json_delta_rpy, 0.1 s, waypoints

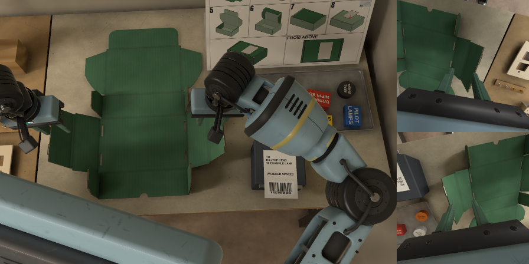R 534 -205 145, 1 15 -99, -2 99 15, 40. L 529 144 145, 1 -15 -99, -2 99 -15, 41. Base. Camera 213 -177 978, 33 0 -94, -4 -100 -1

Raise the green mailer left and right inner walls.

{"right": {"position": {"x": -23.2, "y": 3.8, "z": 10.1}, "rotation": {"roll": 1.1, "pitch": -1.5, "yaw": -0.1}, "grip": 0.29}, "left": {"position": {"x": -16.7, "y": -8.3, "z": 12.5}, "rotation": {"roll": -5.7, "pitch": -1.2, "yaw": 12.5}}, "base": {"forward": -0.1, "left": -0.1, "turn_left": 0.0}}
